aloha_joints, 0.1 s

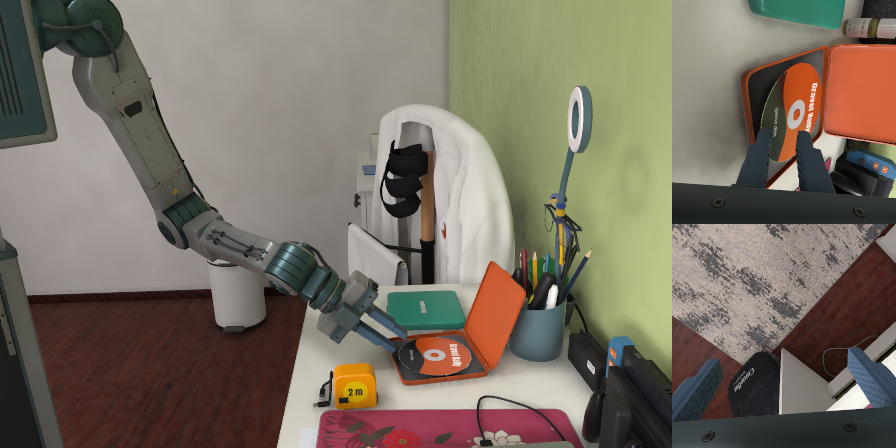R joints 46 0 65 0 -110 0, 724 -240 192, 0 0 -100, 0 100 0, 110. L joints -3 19 94 -22 -56 -34, 555 483 41, 58 53 -62, 46 42 78, 21. Torso joints 816. Camera 1123 -128 515, -72 63 -31, 67 74 -6
[-0.048, 0.334, 1.646, -0.378, -0.985, -0.585, 0.19, 0.794, 0.000, 1.128, -0.001, -1.922, 0.000, 1.00, 0.816]

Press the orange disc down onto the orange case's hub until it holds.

[-0.040, 0.338, 1.682, -0.350, -1.062, -0.447, 0.19, 0.795, 0.000, 1.126, -0.002, -1.921, 0.000, 1.00, 0.816]
